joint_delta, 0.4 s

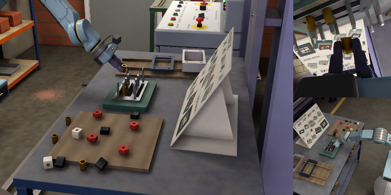R joints -45 47 -48 103 110 24 93, 699 125 110, 73 5 -68, 5 99 12, 16. Torso joints 503. Base. Camera 1021 -1163 615, -16 89 -43, 98 17 0

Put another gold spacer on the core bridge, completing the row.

R417591390501672557354484 B500500500
